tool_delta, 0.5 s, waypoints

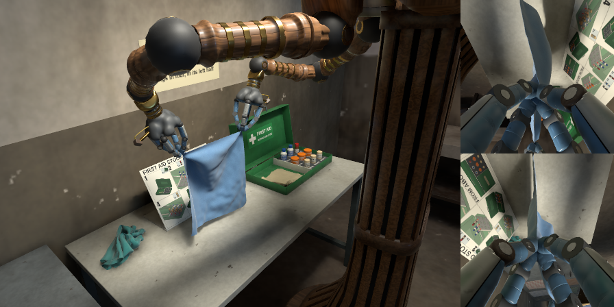R 35 454 1350, -28 91 -30, -11 -34 -94, 0, tips 0 -10 181, 10 1 179, 0 10 180, -10 -1 178. L -219 448 1085, 28 91 31, -96 29 0, 0, tips 0 9 180, 11 2 181, 0 -10 179, -10 -1 178. Base. Camera 1678, -2 40 92, 100 5 0

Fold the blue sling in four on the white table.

R495497488498500495499t500528481i466499474m500463473r534502475 L499497492500500500500t500475483i462498472m499533475r531501477 B500500500
